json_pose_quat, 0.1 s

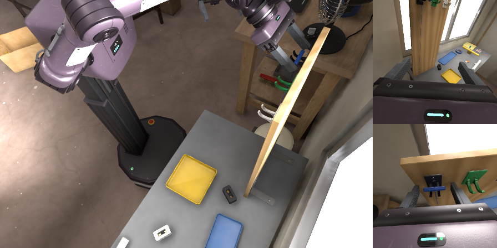R 691 -57 612, 76 -22 -62, -28 -96 0, 70. L 452 174 511, 50 -83 -26, -84 -53 9, 110. Camera 615 -545 1117, -23 42 -88, 95 30 -11
{"right": {"position": [0.691, -0.057, 0.612], "rotation": [0.061, 0.891, -0.127, 0.433], "gripper": 0.070}, "left": {"position": [0.452, 0.174, 0.511], "rotation": [0.323, 0.709, -0.359, 0.513], "gripper": 0.110}}

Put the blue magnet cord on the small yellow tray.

{"right": {"position": [0.694, -0.056, 0.610], "rotation": [0.060, 0.890, -0.126, 0.434]}, "left": {"position": [0.450, 0.175, 0.511], "rotation": [0.323, 0.708, -0.360, 0.514]}}
